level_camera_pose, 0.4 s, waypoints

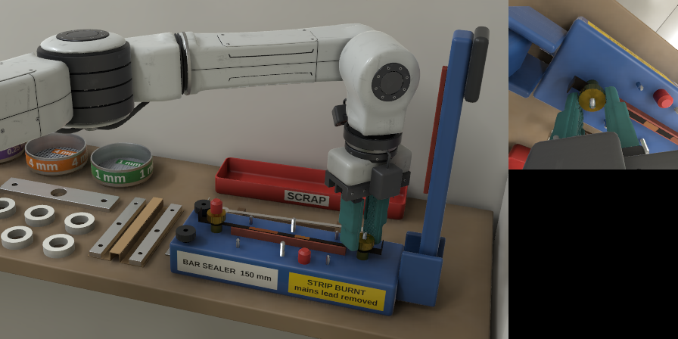R 151 538 824, 0 100 -1, -88 -1 -47, 25. Camera 618, 1 48 88, 100 -3 0
R538635456500600499412499453025

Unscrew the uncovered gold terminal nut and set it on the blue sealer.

R537634455500600499467499406019
